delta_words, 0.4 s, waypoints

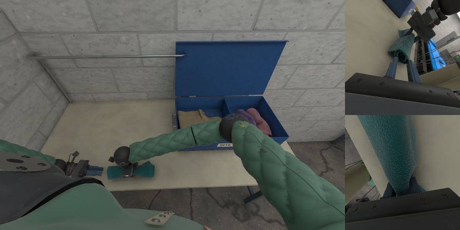R -224 845 298, 0 100 0, -4 0 100, 28. L -393 811 289, 94 33 4, 20 -47 -86, 26. Base. Head 20 49. Camera 861, 0 76 65, 100 0 0

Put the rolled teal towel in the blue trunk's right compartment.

R right 37 up 150 away 19 cw 5 close 3 L left 2 up 1
